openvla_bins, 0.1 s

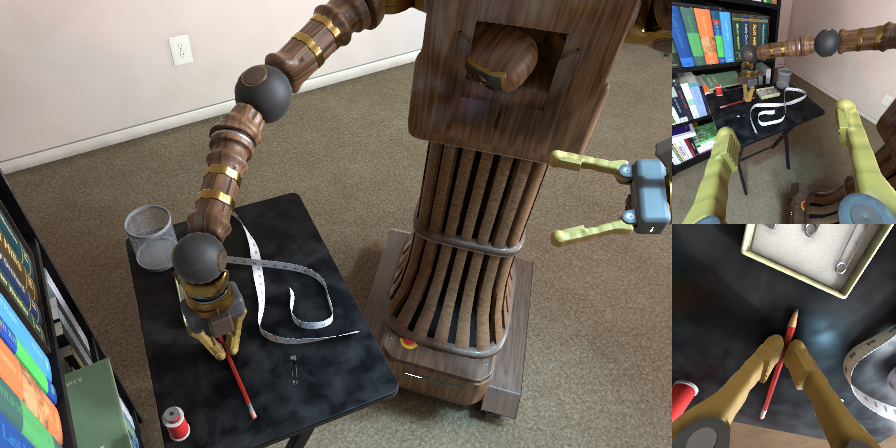R -183 202 905, 3 74 67, 89 -33 32, 4. L 296 -35 727, -95 0 32, 12 -93 36, 100. Camera 1020, 1 -69 -72

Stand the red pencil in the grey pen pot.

128 128 128 128 128 128 1 128 128 128 128 128 128 255
